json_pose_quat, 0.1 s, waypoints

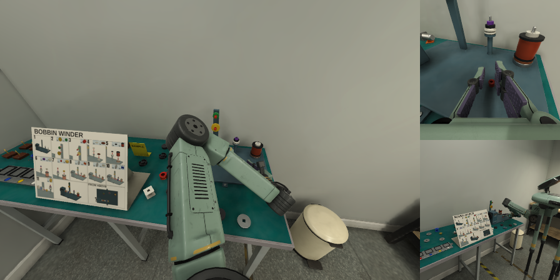R 747 -96 51, 89 33 -31, 35 -94 0, 20. Base. Camera 243 12 553, 80 11 -58, 14 -99 0
{"arm": {"position": [0.747, -0.096, 0.051], "rotation": [0.102, -0.796, -0.143, -0.579], "gripper": 0.020}, "base": [0.000, 0.000, 0.000]}

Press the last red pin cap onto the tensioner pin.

{"arm": {"position": [0.744, -0.090, 0.051], "rotation": [0.103, -0.796, -0.143, -0.579]}}
